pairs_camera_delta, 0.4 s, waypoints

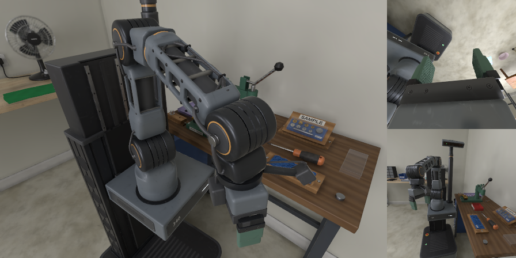R 83 156 377, 11 84 54, 17 52 -84, 82. Base. Camera 1345, -1 -85 -53

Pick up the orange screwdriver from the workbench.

position x=+94 y=-22 z=+68 rotation rx=+1.6 ry=-23.8 rz=-19.6 grip=-8 | base forward=+0 left=+0 turn_left=+0.0
